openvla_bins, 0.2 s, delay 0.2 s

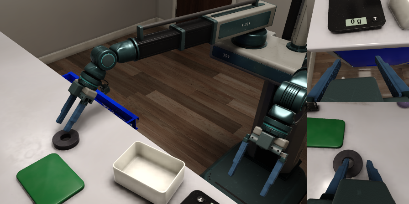R -276 67 899, -53 85 6, -65 -45 61, 40. L 242 204 745, -41 90 13, -72 -41 56, 80. Camera 634, 0 -81 -59

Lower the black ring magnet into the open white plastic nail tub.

127 130 130 131 131 124 127 128 128 128 128 128 128 255
